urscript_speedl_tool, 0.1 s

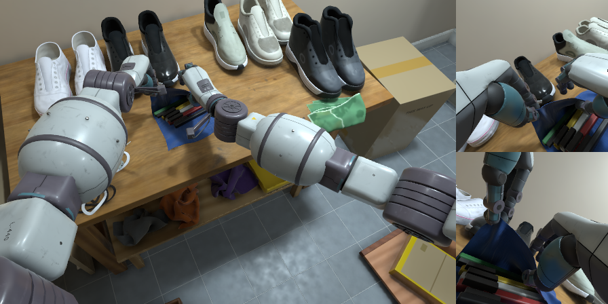R -112 678 689, -32 75 59, -32 -67 67, 28, tips 21 34 153, 30 83 155, 6 83 154. L -205 631 637, 12 94 31, 16 29 -94, 0, tips 22 -52 154, 30 -67 156, 6 -60 154. Base. Camera 1495, 1 83 56, 100 -1 0

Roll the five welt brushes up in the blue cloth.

speedl(in_tool([-0.039, -0.009, 0.013, 0.01, 0.25, -0.21]), a=5) # right
rq_move(199) # right
set_thumb([0.000, -0.018, 0.000]) # right
set_index([0.000, 0.027, 0.000]) # right
set_middle([0.000, 0.027, 0.000]) # right
speedl(in_tool([0.000, 0.000, 0.000, 0.00, 0.00, 0.00]), a=5) # left
rq_move(255) # left
set_thumb([0.000, 0.000, 0.000]) # left
set_index([0.000, 0.000, 0.000]) # left
set_middle([0.000, 0.000, 0.000]) # left
set_base([0.000, 0.000, 0.00])
